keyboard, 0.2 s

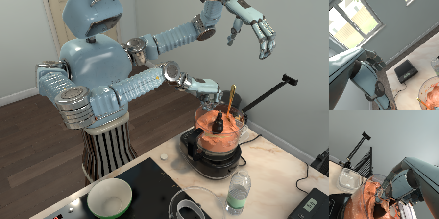R 170 544 758, 10 99 -5, 94 -8 32, 0, tips 18 71 128, 17 107 127, 6 64 81, -9 64 58, -22 62 51. L 271 325 780, 0 100 0, -63 0 78, 108, tips 16 -23 126, 25 -155 127, 6 -155 127, -11 -156 122, -28 -156 103. Camera 1712, 0 60 80, 100 0 0

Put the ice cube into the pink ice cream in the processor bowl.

R> f20
